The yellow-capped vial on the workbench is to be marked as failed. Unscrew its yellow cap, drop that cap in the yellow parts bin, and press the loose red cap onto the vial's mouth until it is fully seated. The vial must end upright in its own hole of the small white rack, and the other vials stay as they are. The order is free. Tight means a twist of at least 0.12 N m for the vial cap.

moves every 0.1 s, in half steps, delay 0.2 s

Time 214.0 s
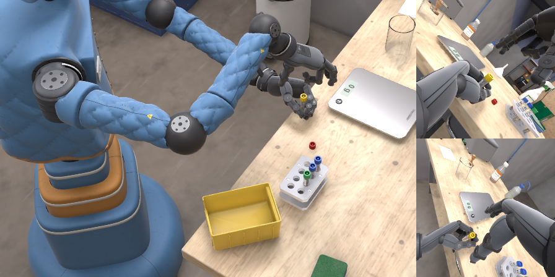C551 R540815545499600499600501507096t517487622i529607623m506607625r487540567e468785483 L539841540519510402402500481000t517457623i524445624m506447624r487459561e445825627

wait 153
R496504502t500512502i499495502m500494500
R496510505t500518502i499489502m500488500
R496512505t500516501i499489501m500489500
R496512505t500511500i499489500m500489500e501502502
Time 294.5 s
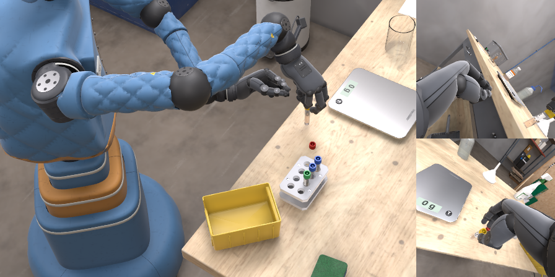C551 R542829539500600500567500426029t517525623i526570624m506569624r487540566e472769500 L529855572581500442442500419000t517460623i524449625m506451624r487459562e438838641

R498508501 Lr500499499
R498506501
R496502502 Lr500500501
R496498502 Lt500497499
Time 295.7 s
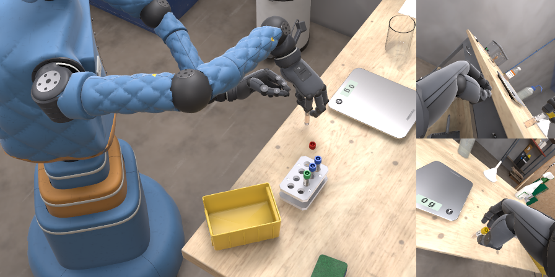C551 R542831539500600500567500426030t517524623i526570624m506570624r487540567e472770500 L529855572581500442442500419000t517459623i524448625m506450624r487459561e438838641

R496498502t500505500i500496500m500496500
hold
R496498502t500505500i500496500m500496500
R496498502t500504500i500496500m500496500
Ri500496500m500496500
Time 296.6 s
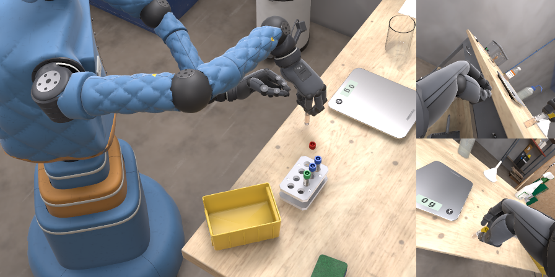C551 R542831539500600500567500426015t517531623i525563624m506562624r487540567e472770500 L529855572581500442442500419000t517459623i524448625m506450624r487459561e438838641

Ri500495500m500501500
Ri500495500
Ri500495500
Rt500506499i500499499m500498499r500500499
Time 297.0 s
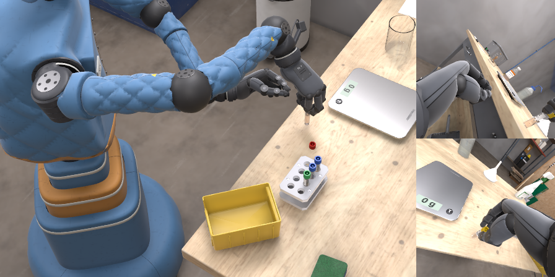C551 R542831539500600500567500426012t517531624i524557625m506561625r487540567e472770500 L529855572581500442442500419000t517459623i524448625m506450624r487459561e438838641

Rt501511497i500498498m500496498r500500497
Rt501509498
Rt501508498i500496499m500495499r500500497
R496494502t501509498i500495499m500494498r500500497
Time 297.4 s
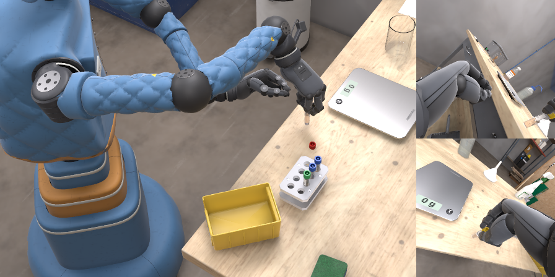C551 R542831539500600500567500426009t517533623i524556624m506561624r487540566e472770500 L529855572581500442442500419000t517459623i524448625m506450624r487459561e438838641

R497488504t500510497i500494498m500493497r500500497
R498480508499498498500r500500497
R499482519t500511497m500492497r500500497
R501488531
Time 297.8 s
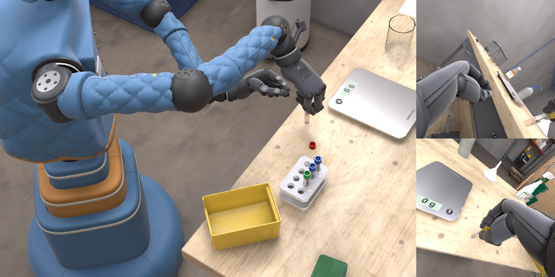C551 R542830539500600500567500426007t517534623i524554624m506560624r487541562e472770500 L529855572581500442442500419000t517459623i524448625m506450624r487459561e438838641

R502494542r500501498e510502547
R503494551e506498553
R504494553
R502494549i500497499r500501498
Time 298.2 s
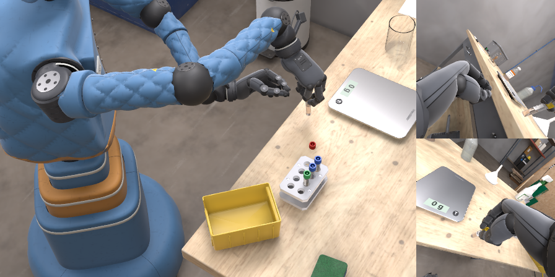C551 R543828545500600500568500426006t517534623i524553623m506560625r487541559e473769506 L529855572581500442442500419000t517459623i524448625m506450624r487459561e438838642

R500498538
R501498527
R499496514
hold
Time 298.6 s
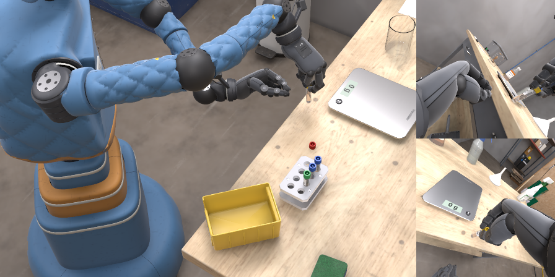C551 R544828556500600500568500426006t517534623i524554624m506560625r486542556e474770517 L529855573581500442442500419000t517459623i524448625m506450624r487459561e438838642

hold
hold
R498502501
R498506501
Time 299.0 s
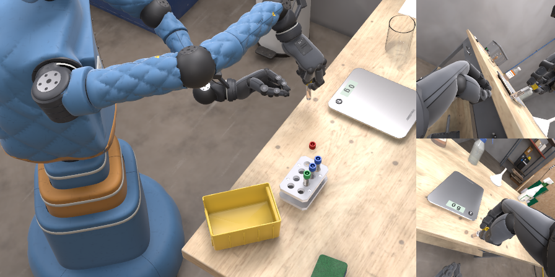C551 R544828557500600500568500426006t517534623i524554624m506560625r486542556e474770517 L529855572581500442442500419000t517459623i524448625m506450624r487459561e438838642

R496508502
R496506500
R496504500
R497502499
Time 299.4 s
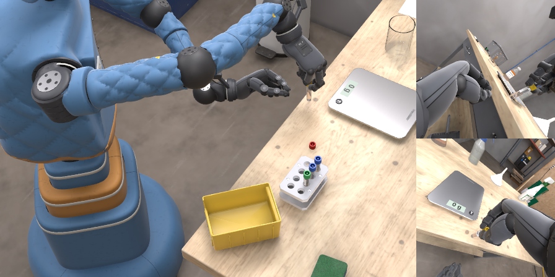C551 R545829557500600500568500426006t517534623i524554624m506560625r486542556e474771517 L529855573581500442442500419000t517459623i524448625m506450624r487459561e438838642

R498500501
hold
hold
hold
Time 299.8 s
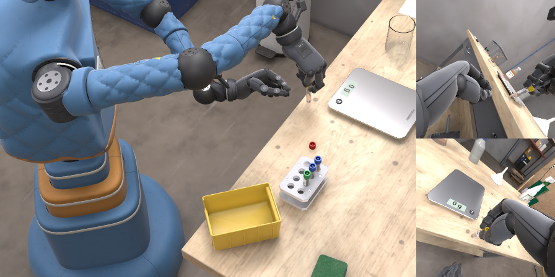C551 R545830557500600500568500426006t517534623i524554624m506560625r486542556e474772517 L529855573581500442442500419000t517459623i524448625m506450624r487459561e438838642

R490492515495500503500
R484488529490500507500
R479490537492500507500
R476496531
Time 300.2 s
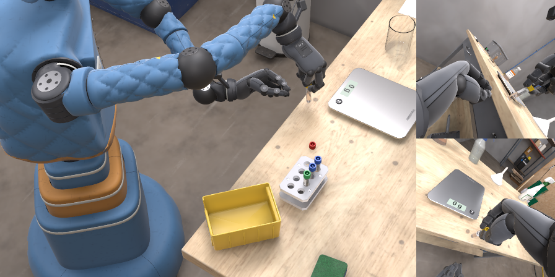C551 R544830558499600498568499426006t517534623i524554624m506560625r486542556e474772519 L529855572581500442442500419000t517459623i524448625m506450624r487459561e438838642

R478506523
R484518518
R491530509
R496536502498500501500i500498500m500491496r500501500
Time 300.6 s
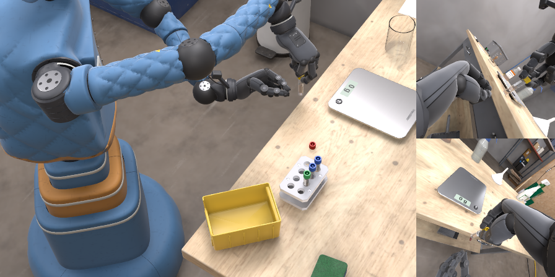C551 R540831565497600495568499426006t517534623i524554624m506560625r486542556e474773526 L529855572581500442442500419000t517459623i524448625m506450624r487459561e438838642

R499538498e501522511
R499536498e501518511
R501530497
R503522496
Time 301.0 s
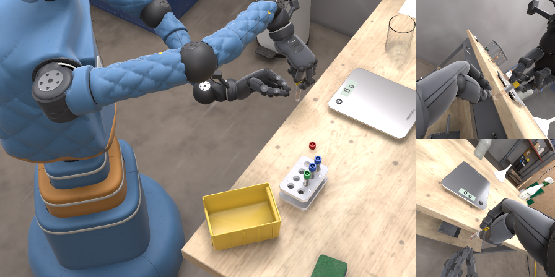C551 R539839566496600494568498426006t517534623i524554624m506560625r486543556e475777527 L529855573581500442442500419000t517459623i524448625m506450624r487459561e438838642

R504512495
R504506495
hold
R499498498
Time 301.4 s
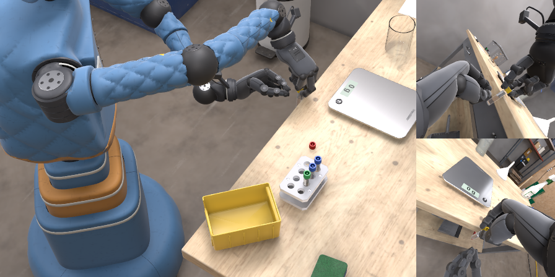C551 R541844565496600494567498426006t517534623i524554624m506560625r486543556e475779527 L529855573581500442442500419000t517459623i524448625m506450624r487459561e438838642

hold
hold
L510496490
L523496479
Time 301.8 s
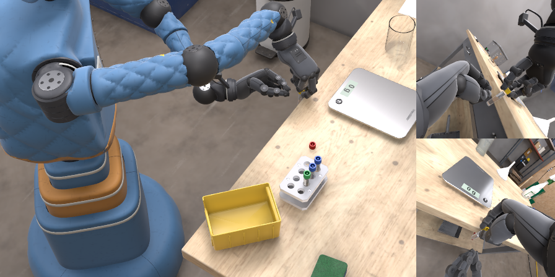C551 R541844565496600494568498426006t517534623i524554624m506560625r486543556e475779527 L529855573581500442442500419000t517459623i524448625m506450624r487459561e438838642

L524496478
L520498482
L515496490
L510496493
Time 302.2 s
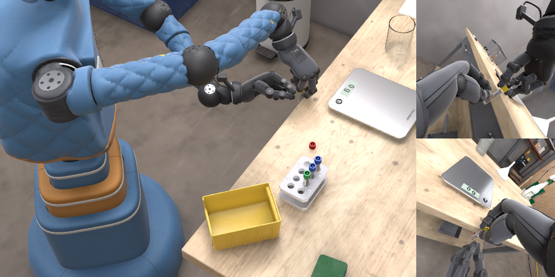C551 R541844565496600494568498426006t517534623i524554624m506560625r486543556e475779527 L534855569581500442442500419000t517459623i524448625m506450624r487459561e439836634

L507498496
L506496494
L504496495t501494498i500505499m500502499
Rt500511496i500497498m500490495 L508496493i499506498r500501501
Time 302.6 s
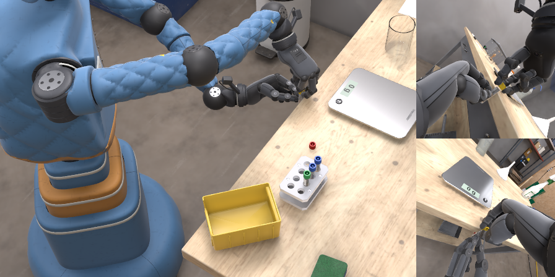C551 R541844565496600494567498426006t517535623i524554624m506560625r486543556e475779527 L537855567582500442442500418000t517460623i524448625m506450624r487459561e439835631

L510496493
Rt500512495i500496498m500488494 L510496490r500500501
Rt500514495i500495498m500487494 L512496489
Rt501515495
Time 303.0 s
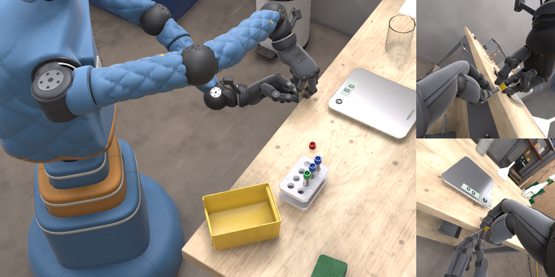C551 R541844565496600494567498426006t517535623i524554624m506561625r486543556e475780527 L537855567581500442442500419000t517460623i524450624m506451623r487459562e439835630

hold
Rm500486493
L510496490i500504499r500500501
L503496496t501497499i500501500m500498501
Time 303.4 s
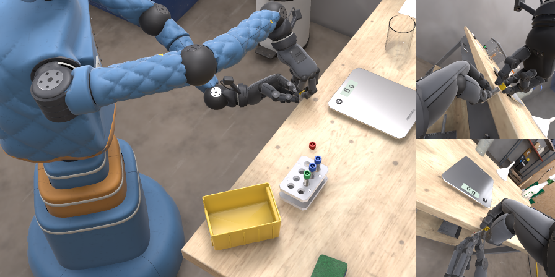C551 R541844565496600494568498426006t516536623i524554624m506561625r486543556e475780527 L537855567581500442442500419000t517461623i524450624m506451623r487459563e439835630

L494496501t500504500i501493501m500491502r500501503
R497496499t501512496i500497499m500488494 L492496502t500509500i501489500m500488501r500501503
Rt501510497i500499500m500490495 L492496502i501489501m500489501
L493496499i501493499m500494500
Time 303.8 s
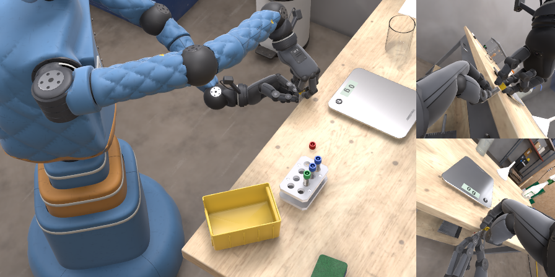C551 R541844565496600494568499426006t516535623i524553623m506561624r486543556e475780527 L537855567581500442442500419000t517462623i524446625m506445624r487460565e439836631

R497496499m500490496 L494496497i500497499r500500501
L500496496
L504496495
L506496494
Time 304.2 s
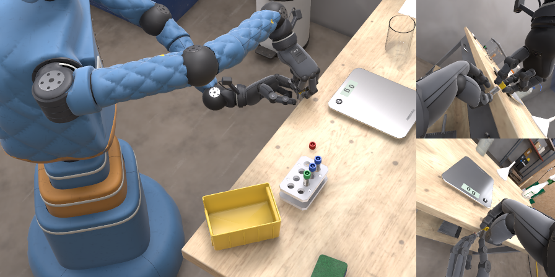C551 R541844565496600494568498426006t517535623i524554624m506560624r486543556e475779527 L536855566581500442442500419015t517469623i525438624m506437624r487460567e439836630

L504496495
L503496496
hold
hold
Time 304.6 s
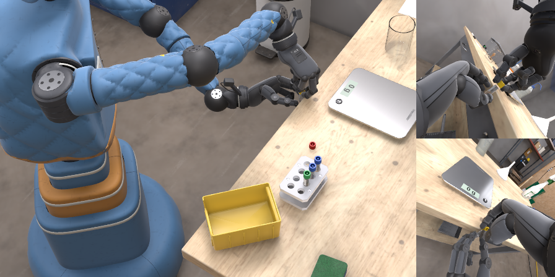C551 R541844564496600494568498426006t517535623i524554624m506560624r486543556e475779527 L537855565581500442442500419016t517469623i525437624m506437624r487460567e439835628

hold
Lt500496500i500504500m500505500
hold
Li500504500m500505500
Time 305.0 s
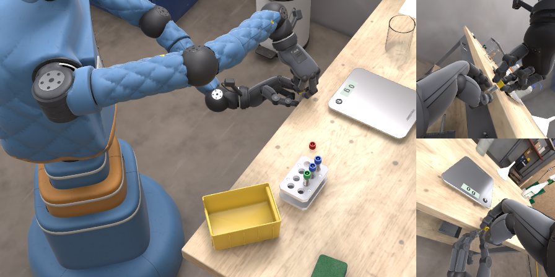C551 R541844564496600494568498426006t517535623i524554624m506560624r486543556e475779527 L538855565581500442442500419015t517469623i525437624m506437624r487460567e439835628

Lt500501500i500504500
Li500502500m500500499
Lt501488497i500504499m500505498r500500499
Lt503476491i499509496m500510495r500500497
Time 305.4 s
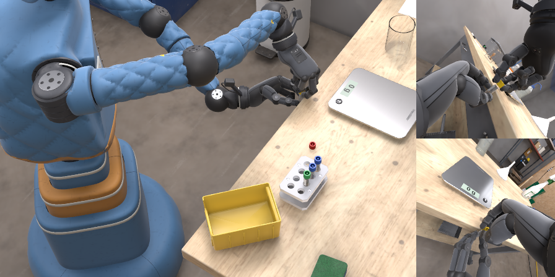C551 R541844564496600494568498426006t517535623i524554624m506560624r486543556e475779527 L538855565581500442442500419010t516468623i525441625m506442625r487460567e439835628

Lt504469486i499514494m500514493
R496496502 Lt503477490i499512495m500512494r500500497
Rt499511496m500489495 L503496496t503484493i499507497m500510495r500500497
Rt499513496i500497499m500488494 L504496495t503483493m500511495r500500497
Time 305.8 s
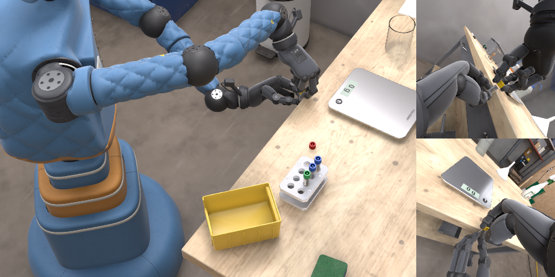C551 R541844564496600494567498426006t517535623i524554624m506560624r486543556e475779527 L537855565582500442442500418000t517459621i524446623m506444624r487460564e439835628

Rt499514495i500495498 L507496492t503484494m500510495r500500497
Rt499514495m500486493 L509496491t502486495i500505498m500509496r500499498
L509496488t502489496i500503499m500508496
L511496487t502494499i500501500m500505498
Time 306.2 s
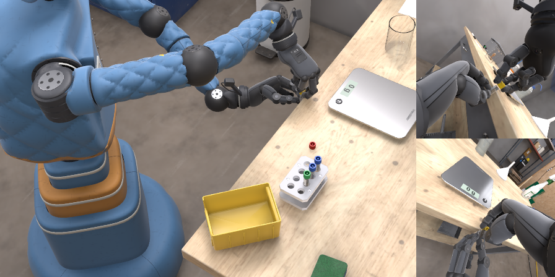C551 R541844564496600494567498426005t517536623i524555624m506561625r486543556e475780527 L538855565582500442442500418000t517459621i524447623m506444624r487460560e439835627

L511494487t501496499i500500501m500504498
L511494487t501499500i500499501m500503499r500500501
Rm500486493 Lt500501500i500498500m500502499r500500502
hold
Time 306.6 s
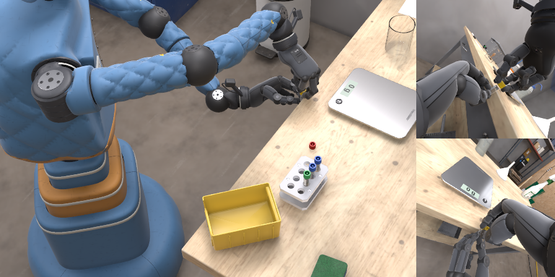C551 R542844564496600494567498426005t517537623i524555624m506562625r486543556e475780527 L538855565582500442442500418000t517460622i524445623m506444624r487459560e439835627

hold
Lr500500502
hold
L505492493
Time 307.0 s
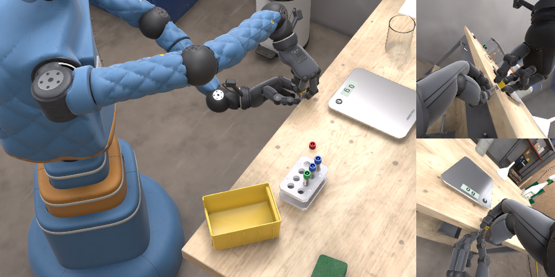C551 R542844564496600494567498426005t517537622i524555624m506562625r486543556e475780527 L539855565582500442442500418001t517461621i524444623m506443624r487459561e439834626

L502494495
Rm500484492
L500494496
Lt501495499
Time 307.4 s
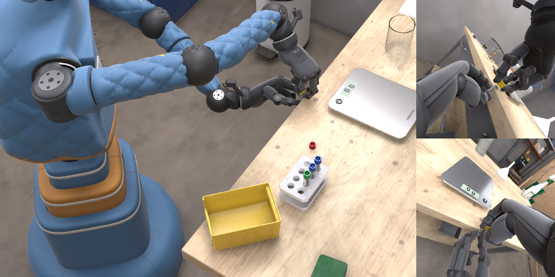C551 R542844564496600494567498426005t517537623i524554624m506562625r486543556e475780527 L539855565582500442442500418005t516464622i524443624m506443624r487459563e439835626

hold
hold
L500494496t501498500m500501500
L498494496t499500500m500501500
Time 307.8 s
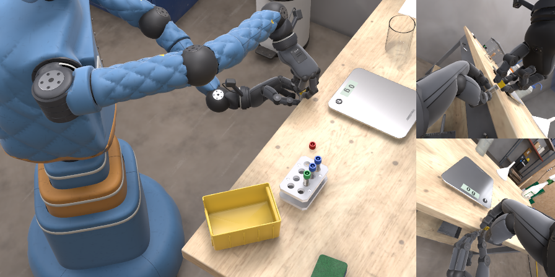C551 R542844564496600494567498426005t517536623i524554624m506562624r486543556e475780527 L538855565582500442442500418005t517464622i524443624m506443624r487459563e439835627

L498494496t500501500i500499500m500499500
Lt500502500i500498500m500498500
Lt500502500i500497500m500497500
Rt499508498i500499500m500488495
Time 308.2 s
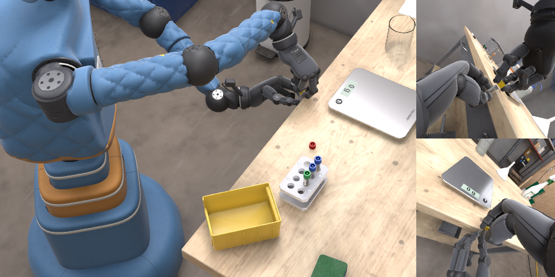C551 R541844565496600494567498426005t516536623i524554624m506561624r486543556e475779527 L538855565582500442442500418007t516466623i525442624m506442624r487459563e439835627

hold
Rm500489495
Rt500511497
hold
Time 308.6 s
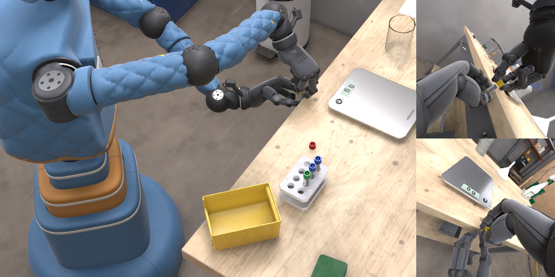C551 R541844565496600494568498426006t516534623i524553624m506560624r486543556e475779527 L538855564581500442442500419012t516468623i525439624m506440624r487459563e439835627

Lt501502501i500500501m500501501r500501504
Li500502501m500504501
R499498498 L496496502
Li500505500m500506500
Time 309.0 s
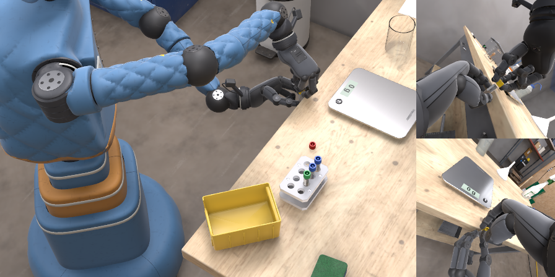C551 R541844565496600494568498426006t516534623i524553624m506560624r486543556e475779527 L538855564581500442442500419013t516468623i525439624m506440624r487459564e439835627

Li499505500m500500499
Lt500498500i500502500m500501500
Lt501485496i500505498m500506497r500500498
R497496499 L497498499t502474491i499511495m500512494r500500497
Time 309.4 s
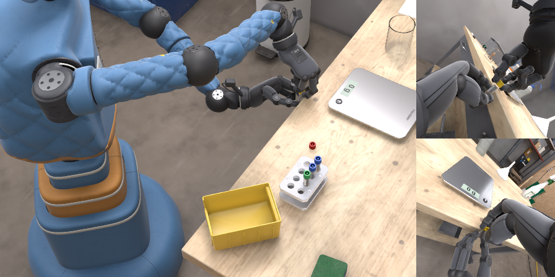C551 R542844565496600494568499426006t516534623i524553624m506560624r486543556e475780527 L538855565581500442442500419011t517471624i524442625m506443625r487460567e439835627

L499498498t504467486i499516493m500516492r500500497
L501496497m500515492r500500497
L503496496i499516493m500516492r500500497
Rt500512496i500498499m500489495 Lr500500497
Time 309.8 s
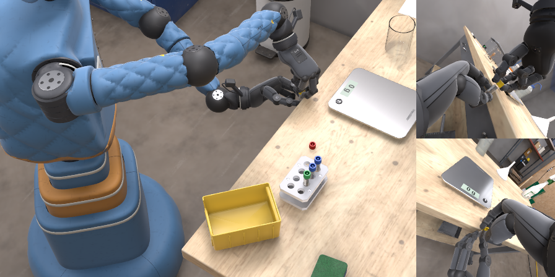C551 R542844564496600494567498426006t516534623i524554624m506560624r486543556e475780527 L538855564582500442442500418006t517467623i524443624m506445624r487460564e439835627

Rt501514495i500497499m500487494 L504496495t503475489i499513494m500513493r500500497
Rt501515494i500496498 Lt503480493i499510496m500511494r500500497
Ri500495498m500485493 Lt502486495i500505498m500509495r500499498
Rt500513495m500486493 Lt502485494i500506498
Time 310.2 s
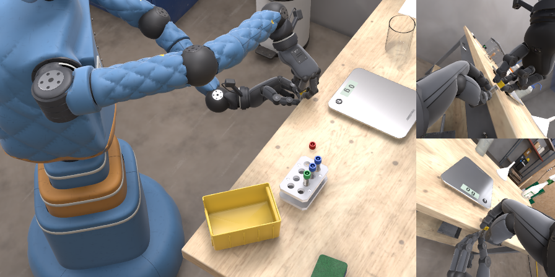C551 R542844564496600494567498426005t517536623i524554624m506562625r486543556e475780527 L538855565582500442442500418000t517461621i524448623m506446624r487460560e439835627

Lt502484494m500510495r500498500
Lt502483493i499507497
L501494497t503482493m500511494
L497494499t503481492
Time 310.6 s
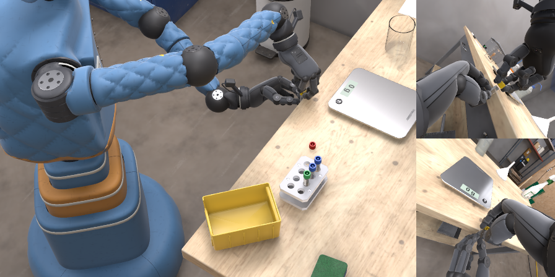C551 R542844564496600494567498426005t517537623i524554624m506562625r486543556e475780527 L538855565582500442442500418000t517461622i524448623m506446624r487459558e439835627

Ri500496499m500485493 L494496501e504494503
L490496503
L489494506t502487495i500505498m500510495r500500499
L493496508t502493497i500504498m500506497
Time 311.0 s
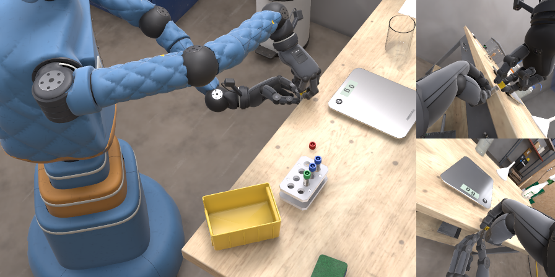C551 R542844564496600494567498426005t517536623i524553624m506561624r486543556e475780527 L538855565582500442442500418000t517459621i524448623m506446625r487458559e439835628

Rt500509497i500501500m500489495 L493496508t502492497i499506498m500505498r500501500
L493496508t500506503i500498501m500498502r500502509
L495496507t500504503i500501501
Lt500502502i500502501
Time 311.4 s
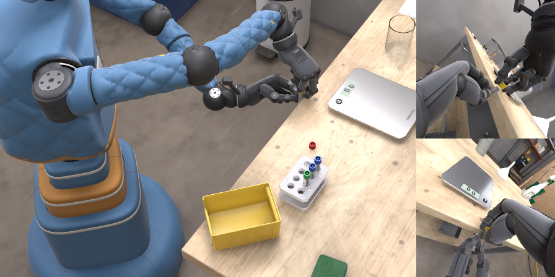C551 R542844564496600494568499426005t517535623i524553624m506561624r486543556e475779527 L536855567581500442442500419000t517457620i524447623m506451623r487458559e439835632

Lt500498501
Li500501500
R496496500502500499500 Lt502488495i499507497m500506497r500500498
R496496500505500497500 Lt503478491i499512495m500511495r500500497
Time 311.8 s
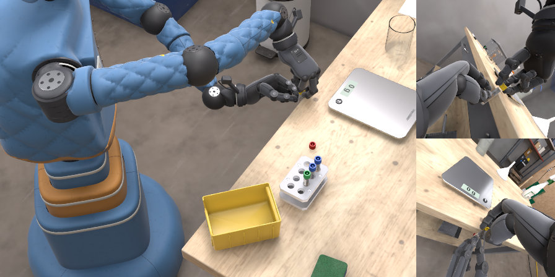C551 R542844564496600494568499426006t517535623i524553624m506561624r486543556e475779527 L536855567581500442442500419000t517460623i524448625m506449624r487460567e439836632

R496496500506500494500 Lt502487495i499508497m500507497r500500497
R495496498506500494500 Lt501496499i500504499m500501500r500500497
R496496500507500496500 Lt501500500i500502500m500499501r500500497
L498496501t500499499m500499500r500500497
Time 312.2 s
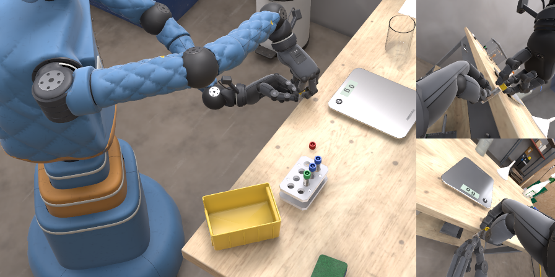C551 R541844564499600498568499426006t517535623i524553624m506561624r486543556e475779524 L536855567581500442442500419000t517457623i524448625m506451624r487460564e439836632

L500496500i500502499r500499498
L502496499
L504496498
L503496496m500501500r500500501
